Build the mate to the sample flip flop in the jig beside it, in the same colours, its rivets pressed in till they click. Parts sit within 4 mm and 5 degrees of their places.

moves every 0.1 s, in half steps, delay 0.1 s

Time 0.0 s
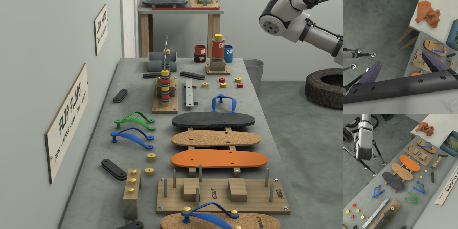C522 R621600560494588453421467448110e582590656

hold
R482504510498512498500
R456510524492532496500
R428518543488554494500
R409522555484568494500
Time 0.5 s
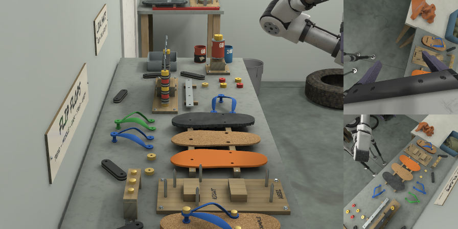C522 R615602563489587451414467461110e583592661

R399524561484576494500
R397524563482578494500
R399524563482578492500e557526575
R401526565482578492500e555520563
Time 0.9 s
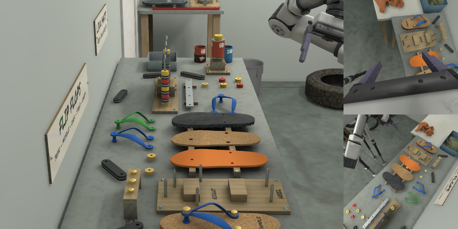C522 R595606575467582453406470513110e594598680

R405530567484576492500e553514555
R409532571484576494500e550508546
R415536573484578494500
R419540573482578494500
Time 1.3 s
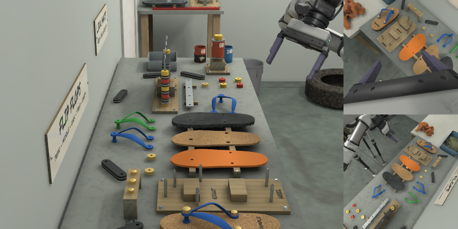C522 R576612589450579465425480563110e604601691

R425544575482578494500
R431546577482578492500
R435550581486564494500
R439556583492544496500
